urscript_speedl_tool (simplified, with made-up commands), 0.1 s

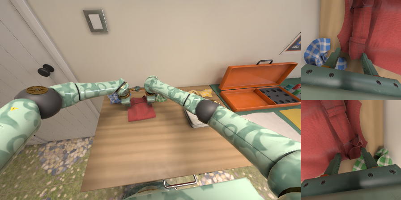R -12 532 485, -10 94 33, -12 -34 93, 56. L -152 531 468, 0 94 35, 15 35 -93, 57. Base. Head -8 48. Camera 1348, 0 74 67, 100 0 0

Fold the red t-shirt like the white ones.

right: speedl(in_tool([0.004, 0.015, -0.068, 0.10, 0.01, 0.00]), a=5)
right: rq_move(136)
left: speedl(in_tool([0.003, -0.016, -0.069, -0.10, -0.01, 0.00]), a=5)
left: rq_move(137)
set_base([0.000, 0.000, 0.00])
set_head([0.00, 0.00])
